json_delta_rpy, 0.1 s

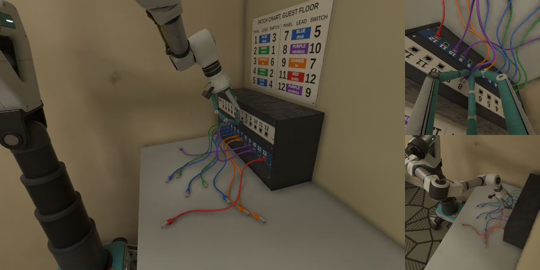R 688 -50 1013, 42 6 -91, -16 99 0, 1, tips 0 -14 199, 4 0 200, -3 0 200. Base. Camera 395 -685 1262, 22 89 -40, 96 -27 -6

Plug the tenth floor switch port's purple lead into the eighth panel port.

{"arm": {"position": {"x": 0.9, "y": -0.6, "z": 0.0}, "grip": 0.26, "thumb": {"thumb_x": 0.0, "thumb_y": 4.8, "thumb_z": -3.0}, "index": {"index_x": -4.9, "index_y": -3.2, "index_z": -4.1}, "middle": {"middle_x": 5.1, "middle_y": -2.2, "middle_z": -4.1}}}
